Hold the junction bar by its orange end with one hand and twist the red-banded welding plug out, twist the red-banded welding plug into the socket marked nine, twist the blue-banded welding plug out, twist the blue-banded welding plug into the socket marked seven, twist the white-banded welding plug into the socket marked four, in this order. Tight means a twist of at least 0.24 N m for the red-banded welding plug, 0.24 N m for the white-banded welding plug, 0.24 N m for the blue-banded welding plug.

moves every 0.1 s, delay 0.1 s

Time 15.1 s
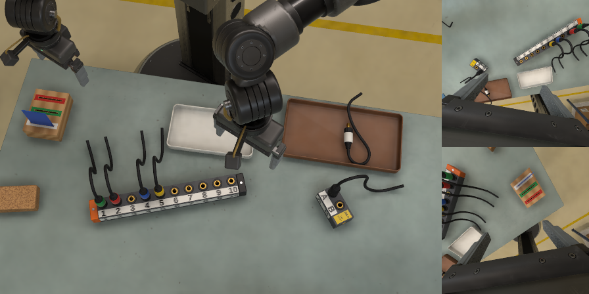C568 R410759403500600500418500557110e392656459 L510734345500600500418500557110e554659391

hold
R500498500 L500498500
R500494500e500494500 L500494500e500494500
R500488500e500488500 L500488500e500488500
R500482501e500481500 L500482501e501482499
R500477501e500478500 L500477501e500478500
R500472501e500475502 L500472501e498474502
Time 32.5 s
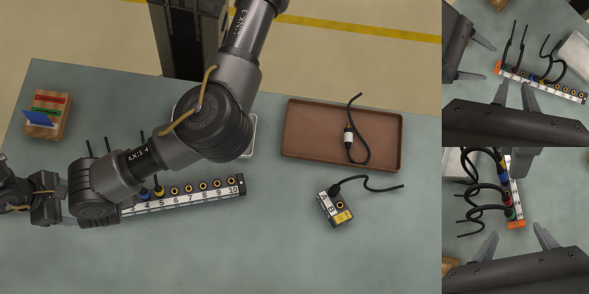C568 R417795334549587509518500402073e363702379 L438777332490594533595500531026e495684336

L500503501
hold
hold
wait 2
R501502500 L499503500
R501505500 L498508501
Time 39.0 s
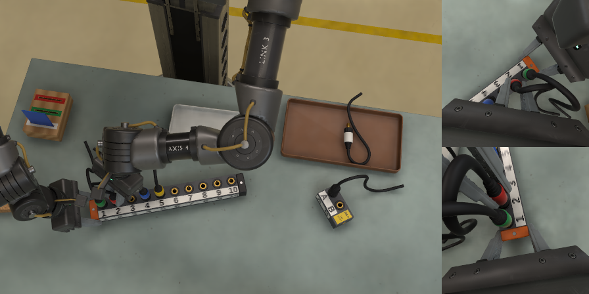C568 R423812335549587509517500402050e376714379 L435800339478594473423500563020e510723345

L500490500
L500490500
L500494500
hold
hold
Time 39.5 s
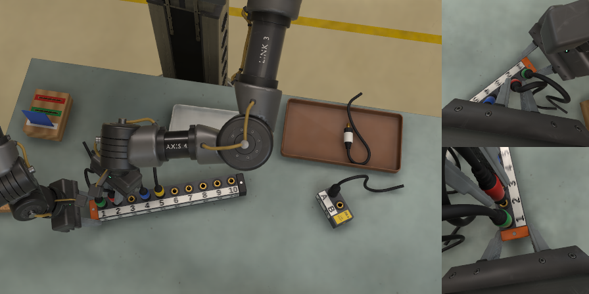C568 R423812335549587509517500402050e376714379 L435796339478594473423500564020e509721344

L500499500
hold
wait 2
L500494500
L500487500e498490495
L499475500e495476489
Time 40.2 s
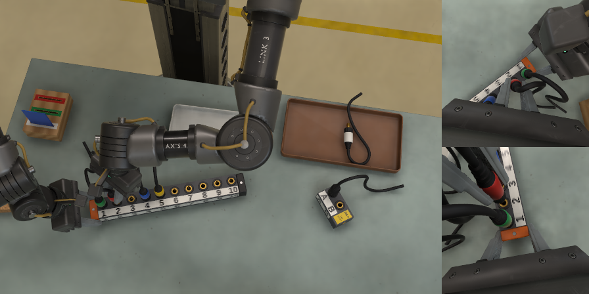C568 R423812335549587509517500402050e376714379 L435794339478594473423500564020e509721344

L500466500500501500500e492462484
L504458500e495451481
L510457500500501499500e499447482
L522464500500501499500e510449484
L535475500e523455486
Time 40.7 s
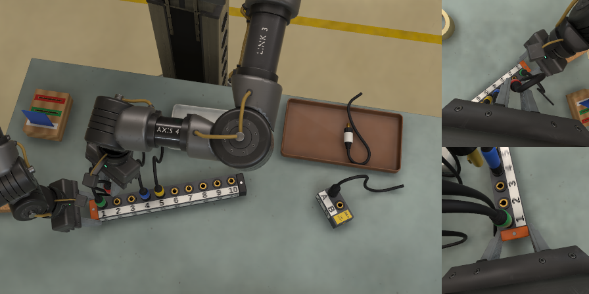C568 R423812335549587509517500402050e376714379 L436779339478594473423500564020e507703336

L549487499e539466489
L558494499e552480493
L563499499e562493498
L564500499e566498503
L563500500e568499508
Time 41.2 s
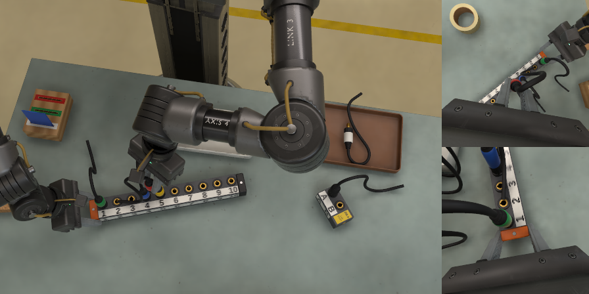C568 R422812335549587509517500402050e376714379 L463772338478594473424501565020e527689332

L561500500e569500513
L559503500e567502519
L554508500
L542517501
L530526504
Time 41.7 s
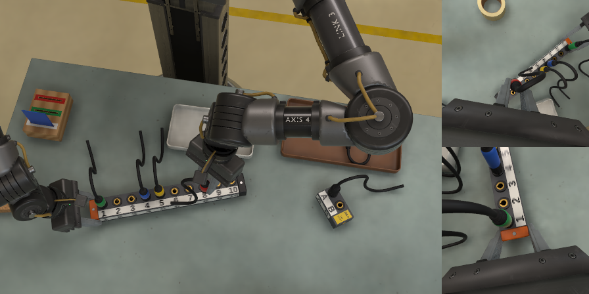C568 R422812335549587509517500402050e376714379 L489773338478594473424500565020e560690339

L515532509
L504534514
L497530519
L496524523
L496518521
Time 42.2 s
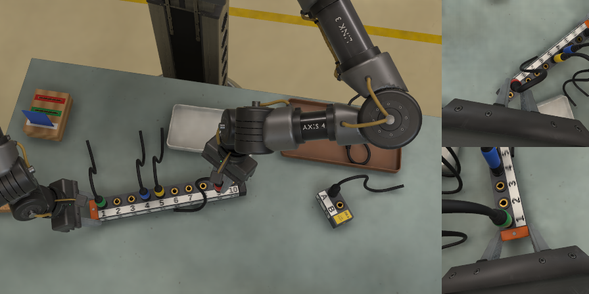C568 R422812335549587509518500402050e376714379 L496789344478594473424501565020e569701346

L497515517
L498512510
L499509506
L499506502
hold
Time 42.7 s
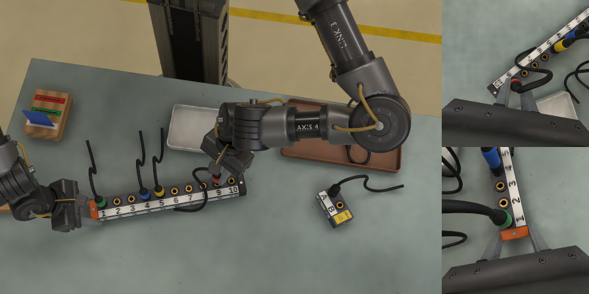C568 R422812335549587509518500402050e376714379 L495795350478594473424501565020e568708348

L500501500
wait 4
L500500500
L500502500
L501503500
L500503500
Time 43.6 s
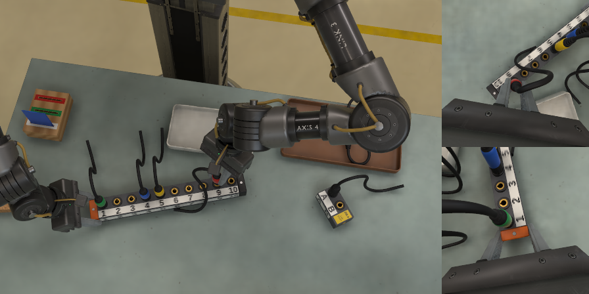C568 R422812335549587509518500402050e376714379 L495796350478594473424501565020e568709348

L500502500
L500502501
L500503500
L500504500
L500504500
